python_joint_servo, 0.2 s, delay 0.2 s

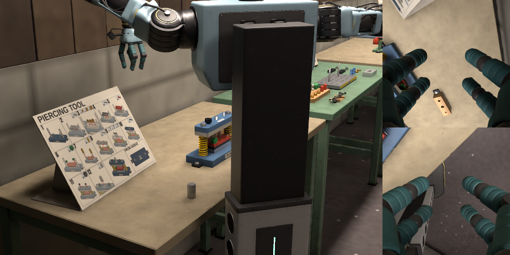R joints 81 71 -76 132 -89 96 -30, 364 -240 298, 0 0 -100, -1 -100 0, 34, tips 19 -25 131, 19 25 131, -19 25 131, -19 -25 131. L joints 125 42 -132 87 -62 76 53, 529 263 327, 0 -1 -100, 93 36 -1, 39, tips 19 27 131, 19 -28 131, -19 -27 131, -19 27 131. Torso joints 853. Base. Camera -1292 521 665, 92 -24 -30, -25 -97 -1
right.servo_j([1.409, 1.246, -1.332, 2.295, -1.555, 1.669, -0.520])
right.gripper.move(0.034)
right.move_thumb(0.019, -0.025, 0.131)
right.move_index(0.019, 0.025, 0.131)
right.move_middle(-0.019, 0.025, 0.131)
right.move_ring(-0.019, -0.025, 0.131)
left.servo_j([2.180, 0.728, -2.307, 1.515, -1.088, 1.318, 0.928])
left.gripper.move(0.039)
left.move_thumb(0.019, 0.027, 0.131)
left.move_index(0.019, -0.028, 0.131)
left.move_middle(-0.019, -0.027, 0.131)
left.move_ring(-0.019, 0.027, 0.131)
torso.move(0.853)
base.move(0.000, 0.000, 0.000)

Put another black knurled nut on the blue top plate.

right.servo_j([1.408, 1.244, -1.333, 2.295, -1.556, 1.670, -0.519])
right.move_thumb(0.018, -0.026, 0.131)
right.move_index(0.019, 0.024, 0.131)
left.servo_j([2.032, 1.001, -2.178, 1.419, -1.294, 1.410, 1.236])
left.move_index(0.019, -0.029, 0.131)
